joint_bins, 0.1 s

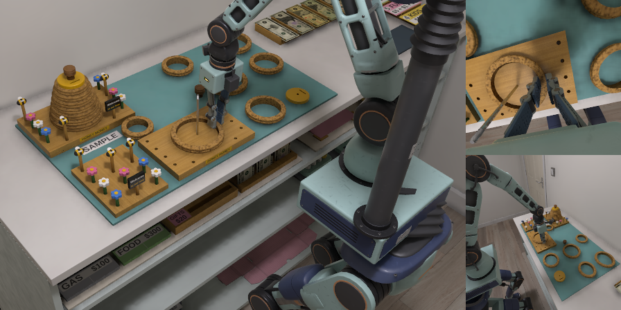R joints -10 25 3 120 -4 32 16, 454 89 59, 7 0 -100, 0 -100 0, 14. Torso joints 313. Base. Camera -430 917 1021, 52 -53 -67, -68 -73 5

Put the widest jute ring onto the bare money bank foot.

128 128 128 128 128 128 128 49 128 128 128 128
